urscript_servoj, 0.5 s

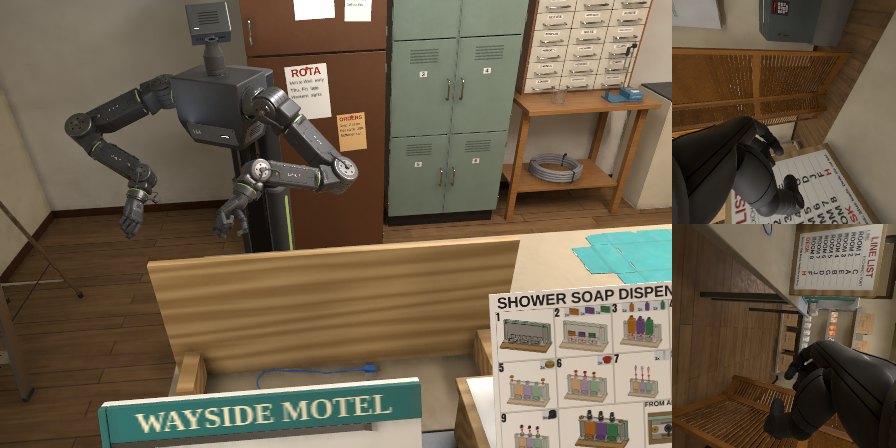R joints 69 46 -110 125 -4 -67 36, 477 -126 149, 62 -39 -68, 53 85 -1, 15, tips 14 20 91, 14 59 92, 5 37 63, -8 33 55, -18 33 50. L joints -5 51 -1 136 27 -63 -28, 471 302 248, 56 47 -68, -64 77 0, 16, tips 14 -20 90, 14 -60 92, 6 -37 62, -8 -34 55, -18 -33 50. Torso joints 817. Base. Camera 1368 1072 1019, -75 -38 -54, -43 90 -4
servoj([1.2120, 0.8103, -1.9122, 2.1899, -0.0679, -1.1630, 0.6252]) # right
rq_move(206) # right
set_thumb([0.014, 0.020, 0.091]) # right
set_index([0.014, 0.059, 0.092]) # right
set_middle([0.005, 0.037, 0.063]) # right
set_ring([-0.008, 0.033, 0.055]) # right
set_little([-0.018, 0.033, 0.050]) # right
servoj([-0.0911, 0.8862, -0.0089, 2.3755, 0.4728, -1.1029, -0.4868]) # left
rq_move(205) # left
set_thumb([0.014, -0.020, 0.090]) # left
set_index([0.014, -0.060, 0.092]) # left
set_middle([0.006, -0.037, 0.062]) # left
set_ring([-0.008, -0.034, 0.055]) # left
set_little([-0.018, -0.033, 0.050]) # left
set_torso([0.817])
set_base([0.000, 0.000, 0.0000])

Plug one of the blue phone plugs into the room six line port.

servoj([1.1320, 0.3431, -1.8711, 1.8879, -0.0234, -1.2203, 0.6024]) # right
set_ring([-0.008, 0.034, 0.055]) # right
servoj([-0.0934, 0.8867, -0.0072, 2.3762, 0.4733, -1.1011, -0.4872]) # left
rq_move(206) # left
set_little([-0.018, -0.032, 0.050]) # left
set_base([0.000, 0.000, 0.0005])
